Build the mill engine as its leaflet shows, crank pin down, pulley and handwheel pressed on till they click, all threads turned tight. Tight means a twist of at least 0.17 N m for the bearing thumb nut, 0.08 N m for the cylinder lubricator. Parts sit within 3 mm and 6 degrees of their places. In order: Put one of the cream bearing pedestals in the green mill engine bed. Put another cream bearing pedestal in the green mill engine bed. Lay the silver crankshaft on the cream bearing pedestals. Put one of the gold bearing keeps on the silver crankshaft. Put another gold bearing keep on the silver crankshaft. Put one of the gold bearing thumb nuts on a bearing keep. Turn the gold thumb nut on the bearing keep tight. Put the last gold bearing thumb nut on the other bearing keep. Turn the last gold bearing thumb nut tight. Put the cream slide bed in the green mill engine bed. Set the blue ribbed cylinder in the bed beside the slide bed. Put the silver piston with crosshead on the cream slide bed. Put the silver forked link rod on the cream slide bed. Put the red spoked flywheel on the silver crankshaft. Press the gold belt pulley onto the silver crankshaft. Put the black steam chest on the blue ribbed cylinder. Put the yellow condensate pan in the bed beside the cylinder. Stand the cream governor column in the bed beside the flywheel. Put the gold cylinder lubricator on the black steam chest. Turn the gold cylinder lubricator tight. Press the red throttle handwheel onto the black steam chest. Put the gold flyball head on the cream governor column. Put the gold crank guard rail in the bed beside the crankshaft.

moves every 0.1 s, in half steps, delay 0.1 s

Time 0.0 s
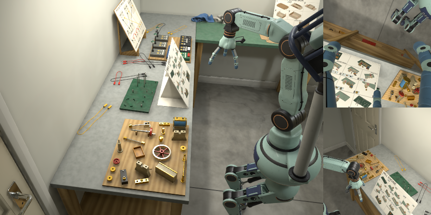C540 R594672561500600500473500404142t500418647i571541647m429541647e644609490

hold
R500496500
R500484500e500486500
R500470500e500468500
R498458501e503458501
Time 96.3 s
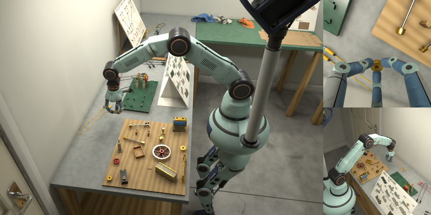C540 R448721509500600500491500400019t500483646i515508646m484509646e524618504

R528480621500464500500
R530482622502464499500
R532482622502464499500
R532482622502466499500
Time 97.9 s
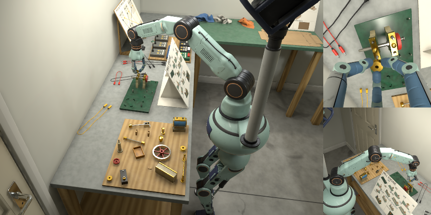C540 R469711593500600499559500419020t500483646i515509647m484509646e536619546

R499498498
hold
R500502500
R500504500
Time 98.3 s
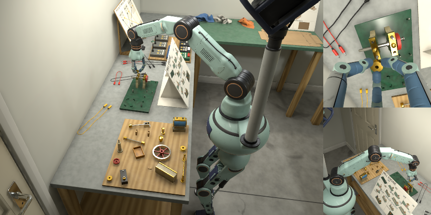C540 R469711593500600500559500419020t500483646i515509647m484509646e536619545

R499508498
R499512498
R499512498499500498500
hold
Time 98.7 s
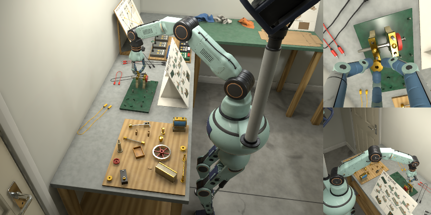C540 R469713592500600500559500419020t500483646i515509647m484509646e536620545

R500502500
R500504500
R500508500
R500510500
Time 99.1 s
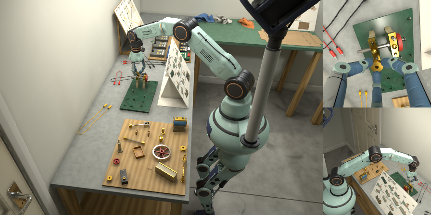C540 R469714592501600500559499419020t500483646i515509647m484509646e535621546

R500510500
R500508500
R500508500
R500508500
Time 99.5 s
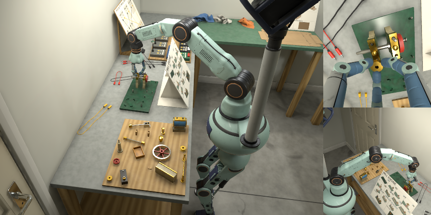C540 R469716592501600500559499419020t500483646i515509647m484509646e535621546

R500510500
R500510500
R500508500i493495497m509496496
hold
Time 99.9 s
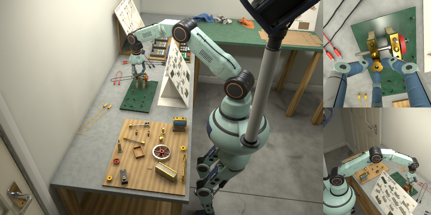C540 R469718592501600500559499419020t500483646i515509647m484509646e534622546

R500502500
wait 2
R500500500500524500500
R500500500500552500500
R500500500500578500500
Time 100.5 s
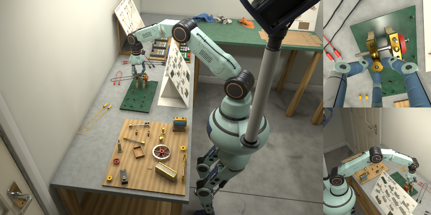C540 R469718592501600500553499415020t500483646i515508647m484509646e534622546

R500500500500596500500
R500500500502604499500t499506498i491497496m509494496
R500500500502604499500t499507497i489496495m510493495
R498500501501606502500t499508496i488495494m511492494
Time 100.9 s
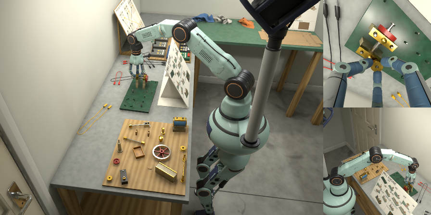C540 R469718592501600500478501402020t500483646i515508647m484510646e534622546

R498500501501604502500
R499500502500606500500i488495494
R499500502500606500500
R499500502501606502500
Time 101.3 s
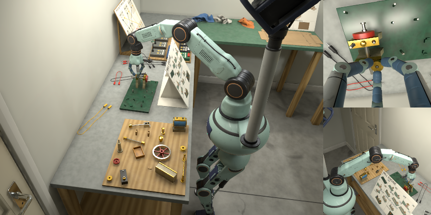C540 R469718592501600500421501439019t500483646i516508647m485509646e534623546

R501500502501604502500
R501500502500606500500
R501500502500606500500
R501500502502606499500i487496494m509492495
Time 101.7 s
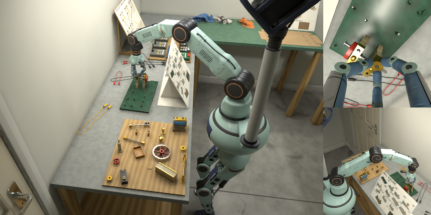C540 R468719592501600500401501514019t500483646i516508647m485509646e534622546

R501500504502606499500
R501500504501604502500
R501500504501606502500
R503500503500606500500
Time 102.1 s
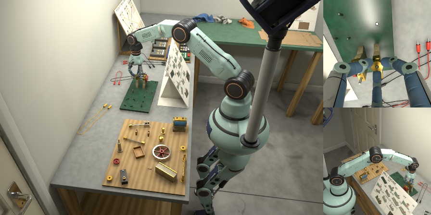C540 R468719592501600500442500581019t500483646i515508647m485509646e534622546

R502500501500606500500
R502500501500604500500
R502500501500604500500
R502500501502604499500
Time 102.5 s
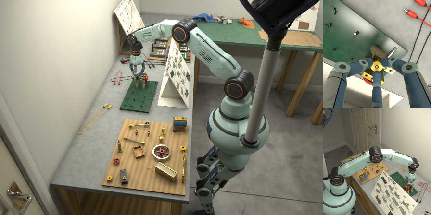C540 R468719592501600500518500598019t500482646i515508647m485508646e534623546

R502498501502604499500
R502498499501606502500
R502500499501606502500
R502500499500606500500
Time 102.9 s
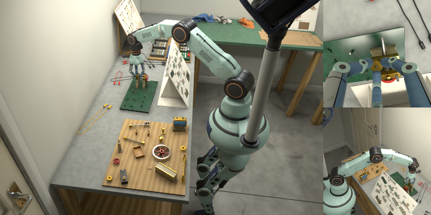C540 R468719592501600500583499556019t500482646i515508646m484508646e534622546

R502500499500602500500
R502500499500584500500
R502498499500562500500
R500498500500536500500
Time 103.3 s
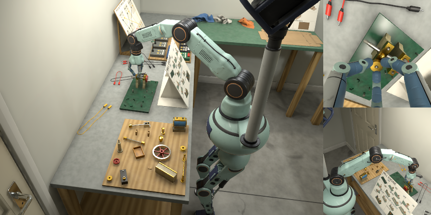C540 R469719592501600500599499486019t500482646i515508646m484508646e534622546

hold
hold
Rt500506498i493498497m507496497
R500496500501496502500t500502499i498499499m502499499
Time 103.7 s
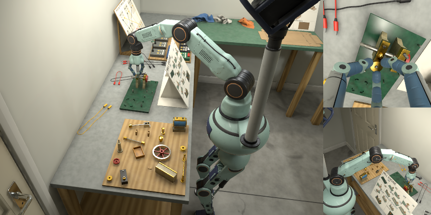C540 R469719592501600500596499470019t500482646i514508646m484508646e534622546

R500496500501476502500t500499500i501500500m499500500
R500496500500450500500t500497500i502501500m498501500
R500498500500424500500t500495500i504502500m496502500
R500500500500404500500
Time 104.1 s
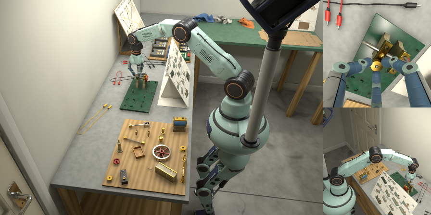C540 R468718592500600500599500489023t500480646i516509647m482509647e534622546

R500500500500396500500i504502500m498502500
R500500500502396499500t500499500i503502500m499502500
R500502500502396499500t500499500
R500500500500396500500
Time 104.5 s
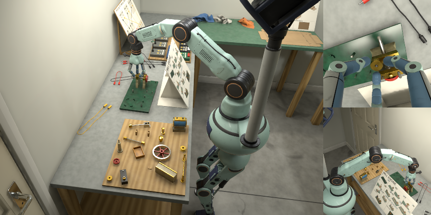C540 R468718593500600500580500561031t500477646i520511647m479511647e534622546

R500500500499394498500
R500500500500394500500
R500500500500394500500
R500500500500394500500
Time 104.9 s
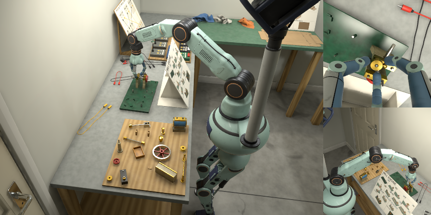C540 R468718592500600500512500599033t500476646i521512647m479512647e534622546

R500500500500396500500
R500500500502396499500
R500500500502396499500
R500500500500394500500
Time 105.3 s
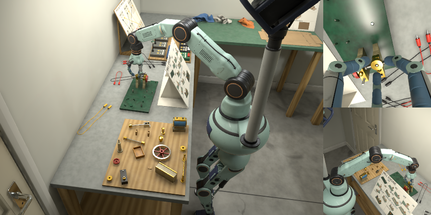C540 R468718592500600500437500578033t500476646i521512647m479512647e534622546

R500500500500394500500
R500500500502394499500
R500500500502394499500
R500500500499396498500
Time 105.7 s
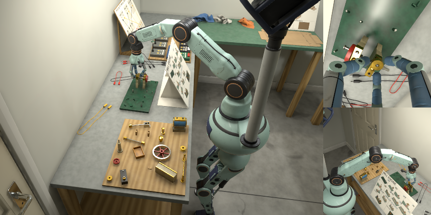C540 R468718592499600500400499509033t500476646i521512647m479512647e535622546

R500500500499394498500
R500500500502394499500
R500500500502396499500
R500500500500396500500
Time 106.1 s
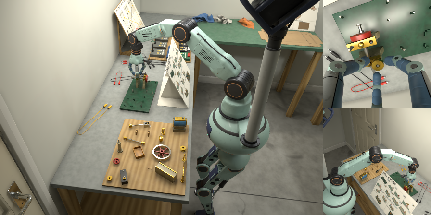C540 R468718592500600500425500434033t500476646i521512647m479512647e534622546

R500500500500396500500
R500500500500394500500
R500500500500396500500
R500500500502398499500
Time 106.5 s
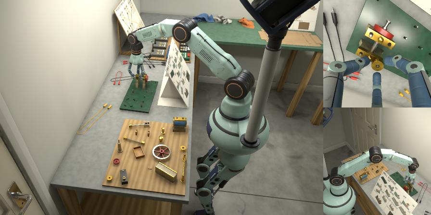C540 R468718592500600500494500400033t500476646i521512647m479512647e534622546

R500500500502416499500
R500500500500436500500
R500500500500466500500
R500500500500488500500
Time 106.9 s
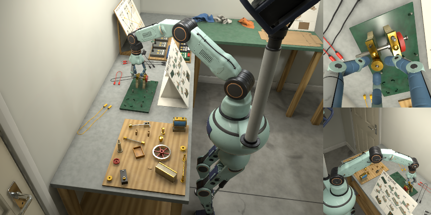C540 R468718592500600500555500416033t500476646i521512647m479512647e534622546

hold
hold
Rt500504500i496497500m505498500
hold
Rt500504500i496497500m505497500
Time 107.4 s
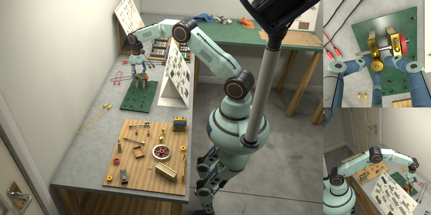C540 R468718592500600500559500419031t500477646i520512647m479512647e534622546

Rt500504501i495498500m505497500
Rt500504501i495498500m505497500
Rt500505500i495498500m500500499
Rt500503498i496498498m505497497
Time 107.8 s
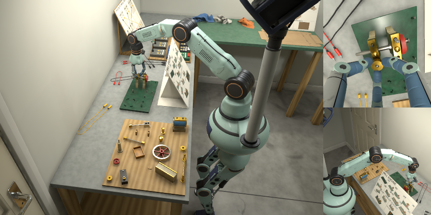C540 R468718592500600500559500419021t500482648i516509647m484509648e534622546

Rt500507496i491495494m511494494
Rt500507496i490494494m513493494
hold
R500500500500504500500m511494495
R500500500500524500500
R500500500500550500500i491496496
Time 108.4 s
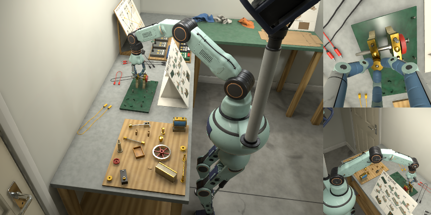C540 R468718592500600500556500417018t500483646i515508646m485509647e534622546

R500500500500576500500
R500502500500596500500
R501502502500604500500i489497495m510492494
R501500502500604500500t500507497i487496494m512491494
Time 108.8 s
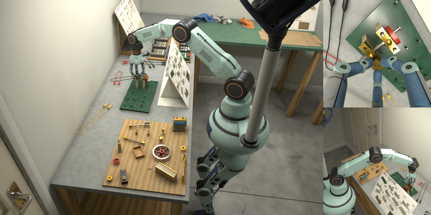C540 R469718592500600500498500400018t500484646i515507646m485510647e534622546

R500500500498604501500t500508496i486496493m513490492
R500502500498604501500
R501502502500606500500t500503499i491499497m507493496
R501506502500606500500i495498498m505497498
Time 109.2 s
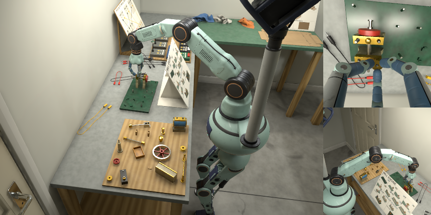C540 R468717592500600500434500425011t500488644i513507645m488507645e535622546

R501506502500606500500t500501500i494497497m506497497
R501506502500606500500i493497497m507496497
R501506502498604501500t500502499i492496496m508495496
R501506502498604501500t500503499i490496495m509494495
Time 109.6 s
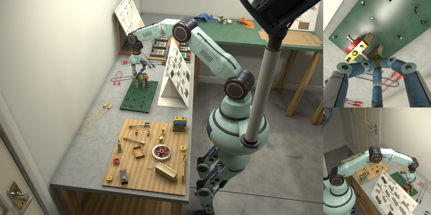C540 R468717592500600500400500495011t500488644i513506645m488507645e535621546

R501506502500606500500t500504498i489495494m510494494
R501506502500606500500i488495494m511493494
R501506502498606501500
R501506502498606501500
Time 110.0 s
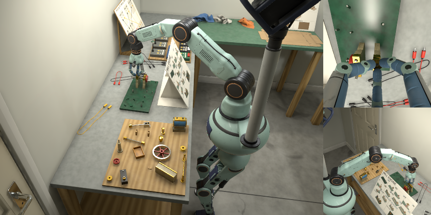C540 R468717592500600500426500568011t500488644i513506645m488507645e535622546

R501506502500606500500
R500506500500604500500
R500506500500606500500
R500506500500606500500
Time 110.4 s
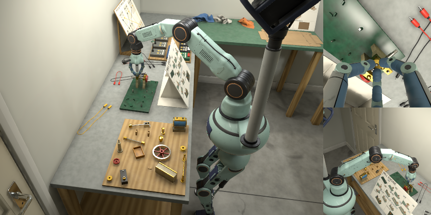C540 R468717592500600500497500600011t500487644i513505645m488506645e534622546

R500506500500606500500
R500506500498606501500
R500506500498606501500
R500506500500604500500
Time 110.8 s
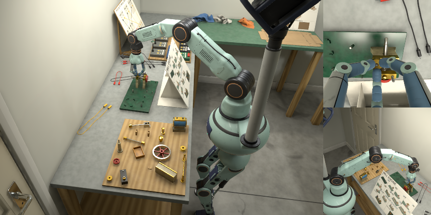C540 R469717592500600500570500571011t500487644i513505645m488506645e534622546

R500506500500606500500
R498506501500604500500
R499506502500586500500
R499506502500564500500
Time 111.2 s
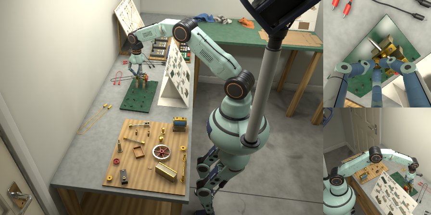C540 R469717592500600500600500501011t500487644i513505645m488506645e534622546

R499506502500534500500
hold
hold
R498502501500500500500
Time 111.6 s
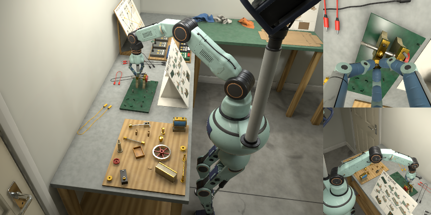C540 R469717592500600500596500471011t500487644i513506645m488506645e534622546

hold
hold
hold
R500500500500500500500
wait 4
R498502501t500503498i491497495m509496495
R499504502t500497500i498501498m501500498
Rt500490502i506505501m493505501
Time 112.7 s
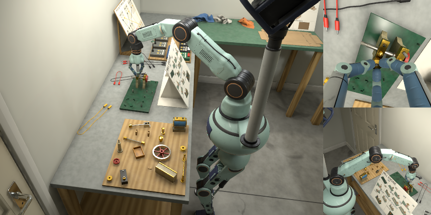C540 R469717592500600499595500470011t500487644i513506645m488506645e534622546

Rt500488503i509506502m491506502
R500504500t500490502i509506502m490506502
Rt500496501
Ri502501500m498501500
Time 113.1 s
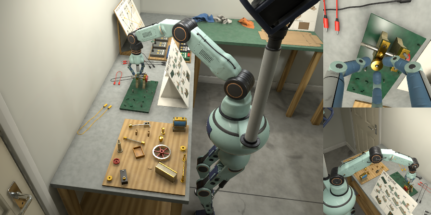C540 R468718592500600499595500470030t500476646i520511646m480511646e534622546

R500500500502498499500
R500500500502484499500m501500500
R500500500500462500500
R500502500500434500500
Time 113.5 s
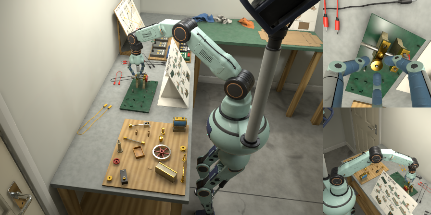C540 R468718592500600500597500475034t500475647i522512646m478513647e534622546

R500502500500410500500
R500500500500400500500
R500500500500396500500
R500500500500394500500
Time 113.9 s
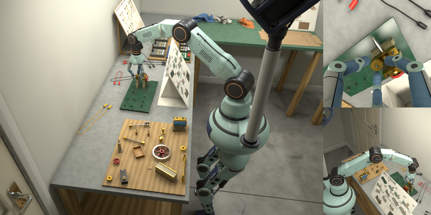C540 R468718592500600500593500536034t500475647i522512646m479513647e534622546

R500500500500394500500
R500500500502394499500
R500500500502394499500
R500500500500394500500
